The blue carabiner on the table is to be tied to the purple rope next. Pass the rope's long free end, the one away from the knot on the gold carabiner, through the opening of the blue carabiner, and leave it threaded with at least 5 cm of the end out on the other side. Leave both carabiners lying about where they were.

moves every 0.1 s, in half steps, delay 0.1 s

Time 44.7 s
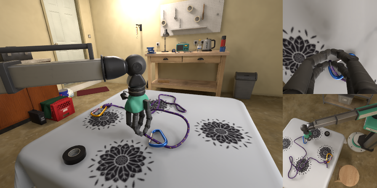C520 R493578365500600500568500573000t518498648i518508648m482511647r482491647e468516359

R481500515
R473500522500498500500
R467500526
R466500528500496500500
R464500530
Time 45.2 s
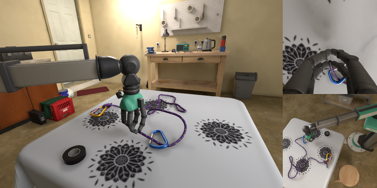C520 R486578370500600500567500574000t518498648i518508648m482511647r482491647e461516364

R464500530500498502500
R464500530500498502500
R464500532500496500500
R464500530
R466500528500498500500
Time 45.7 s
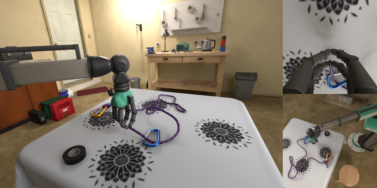C520 R476578379500600500565500576000t518498648i518508648m482511647r482491647e452516371

R466500528500496500500
R469500526
R479500517
R487500511
hold
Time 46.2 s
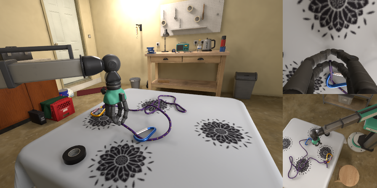C520 R469578385500600500563500577000t518498648i518508648m482511647r482491647e445516376

R498500502
hold
hold
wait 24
R500508500e500508500
R500522500e500522500
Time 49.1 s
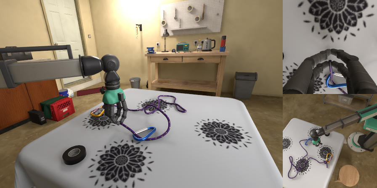C520 R468578385500600500563500577000t518498648i518508648m482511647r482491647e445517376

R500534500e500534500
R500534500e500534500
R500522500e500522500
hold
hold
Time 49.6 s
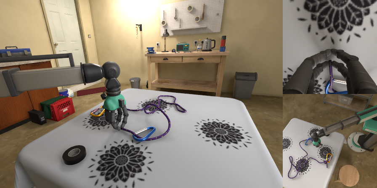C520 R468585385500600500563500577000t518498648i518508648m482511647r482491647e445523376

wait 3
Rt500511494i500483492r500515493
Rt500505496i500490494m500490495r500509495
Rt500492498i500502497m500501498r500498498
Rt500484499i500511499m500508499r500490499
Rt500485500i500512500m500510500r500490500
